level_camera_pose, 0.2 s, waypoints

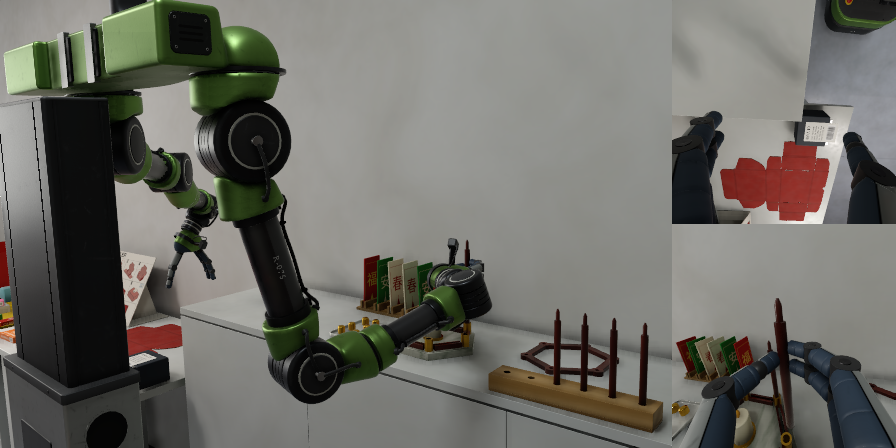R 280 303 1382, 48 0 88, 88 0 -48, 6, tips 0 -12 145, 12 11 147, -12 11 147. L -463 423 1909, 0 100 0, -71 0 -71, 126, tips 0 75 145, 12 -74 147, -12 -74 147. Base. Camera 509, 0 14 99, 100 3 0
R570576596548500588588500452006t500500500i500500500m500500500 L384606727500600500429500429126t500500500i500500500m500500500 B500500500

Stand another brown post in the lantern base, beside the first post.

R564573614542499591591501458000t500517492i500488495m500485494
